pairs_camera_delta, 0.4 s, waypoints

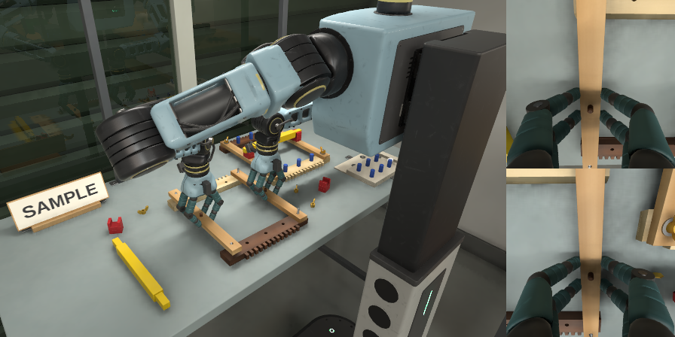R 37 67 1093, -1 86 50, 78 -31 55, 21, tips 19 -18 130, 19 19 130, -19 19 130, -19 -19 130. L -134 124 969, 0 87 50, 78 -31 54, 21, tips 19 18 129, 19 -19 130, -19 -19 130, -19 18 130. Base. Camera 641, 1 -86 -50

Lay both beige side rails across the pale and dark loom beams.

R: position x=+0 y=+0 z=+1 rotation rx=+0.1 ry=-0.1 rz=+0.1 grip=-15 thumb thumb_x=+0 thumb_y=+24 thumb_z=-11 index index_x=+0 index_y=-41 index_z=-27 middle middle_x=+0 middle_y=-40 middle_z=-26 ring ring_x=+0 ring_y=+40 ring_z=-26 | L: position x=-2 y=+3 z=-1 rotation rx=-0.3 ry=+0.1 rz=-0.2 grip=-15 thumb thumb_x=-1 thumb_y=-27 thumb_z=-14 index index_x=+0 index_y=+42 index_z=-27 middle middle_x=+0 middle_y=+42 middle_z=-27 ring ring_x=+0 ring_y=-41 ring_z=-27 | base forward=+0 left=-1 turn_left=+0.0
